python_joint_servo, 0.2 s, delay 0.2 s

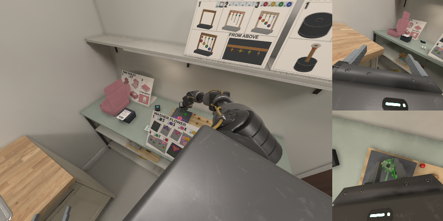R joints 33 61 -53 51 -32 -21 -71, 495 -748 89, 35 -38 -86, -74 -68 0, 36. L joints 15 51 -75 93 38 13 -136, 489 256 162, 82 -57 -7, -58 -81 -5, 110. Torso joints 946. Base. Head -48 45. Camera 105 -61 824, 47 -53 -71, -74 -67 0
right.servo_j([0.569, 1.060, -0.927, 0.885, -0.565, -0.364, -1.243])
right.gripper.move(0.036)
left.servo_j([0.257, 0.888, -1.307, 1.623, 0.657, 0.235, -2.367])
left.gripper.move(0.110)
torso.move(0.946)
base.move(0.000, 0.000, 0.000)
head.move(-0.837, 0.785)

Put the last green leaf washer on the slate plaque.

right.servo_j([0.650, 0.930, -0.962, 0.659, -0.525, -0.305, -1.350])
right.gripper.move(0.030)
left.servo_j([0.257, 0.888, -1.307, 1.623, 0.658, 0.236, -2.368])
